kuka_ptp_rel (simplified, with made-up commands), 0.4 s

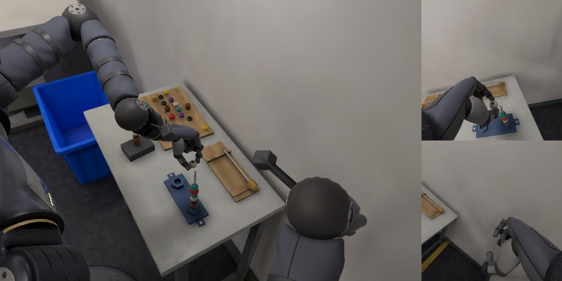R joints 130 82 -104 114 -94 79 -148, 478 -391 385, 0 0 -100, 100 0 0, 21, tips 16 22 106, 17 73 107, 6 44 74, -10 40 66, -22 39 59. L joints 100 22 -103 123 49 -73 125, 461 -51 234, 4 -38 -93, -100 -9 0, 7, tips 15 -32 124, 15 -64 125, 6 -45 62, -10 -43 56, -22 -42 51. Torso joints 728. Base. Camera 143 -465 895, 45 50 -74, 78 -62 6

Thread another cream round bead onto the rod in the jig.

R: PTP_REL {A1 -0.01, A2 0.07, A3 -0.02, A4 -0.05, A5 0.02, A6 -0.03, A7 -0.10}
R: GRIP(21.1)
L: PTP_REL {A1 -0.30, A2 -2.24, A3 0.13, A4 -1.07, A5 -0.36, A6 -1.18, A7 0.62}
L: GRIP(0.0)
